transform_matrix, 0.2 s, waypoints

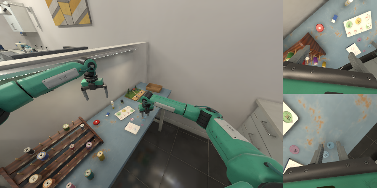R 689 -191 26, 16 0 -99, 1 -100 0, 36. L 697 135 262, 0 0 -100, 0 -100 0, 110. Camera 143 -22 614, 81 -20 -55, -24 -97 0
right matrix: 0.988 0.007 0.156 0.689 0.007 -1.000 -0.001 -0.191 0.156 0.002 -0.988 0.026; gripper: 0.036
left matrix: 1.000 0.000 -0.002 0.697 0.000 -1.000 0.001 0.135 -0.002 -0.001 -1.000 0.262; gripper: 0.110

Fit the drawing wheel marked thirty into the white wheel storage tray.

right matrix: 0.988 0.007 0.156 0.689 0.007 -1.000 -0.001 -0.192 0.156 0.002 -0.988 0.016
left matrix: 1.000 0.001 -0.001 0.698 0.001 -1.000 0.001 0.135 -0.001 -0.001 -1.000 0.262
